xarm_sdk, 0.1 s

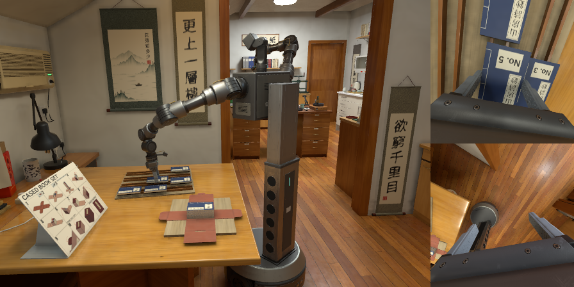R 418 -452 578, 0 0 -100, 0 -100 0, 110. L 422 554 62, -11 -13 -99, -81 59 1, 84. Base. Camera -1046 1444 706, 70 -67 -25, -69 -72 -2
right.set_servo_cartesian([417.6, -452.1, 577.8, -180.0, 0.1, 0.0])
right.set_gripper_position(850)
left.set_servo_cartesian([421.7, 553.8, 62.2, 179.6, -9.8, -126.2])
left.set_gripper_position(652)
base.move(0.0, 0.0, 0.0)

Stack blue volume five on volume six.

right.set_servo_cartesian([416.3, -451.6, 578.5, -180.0, 0.0, 0.0])
left.set_servo_cartesian([367.1, 560.8, 71.1, 179.7, -10.0, -126.9])
left.set_gripper_position(629)
base.move(-0.1, 0.0, 0.0)
